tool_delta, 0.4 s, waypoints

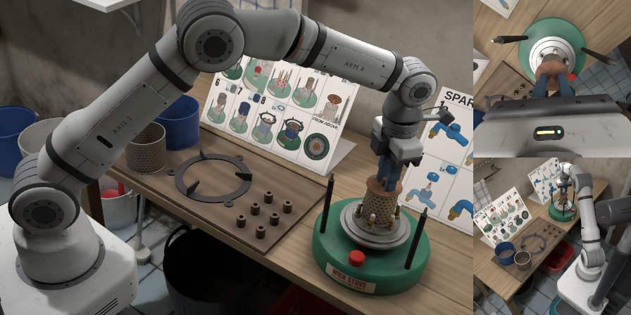R 324 675 845, 1 100 1, 25 0 -97, 23. Base. Camera 884, 2 60 80, 100 -4 0

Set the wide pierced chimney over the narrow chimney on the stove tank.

R501500490500500500503 B500500500
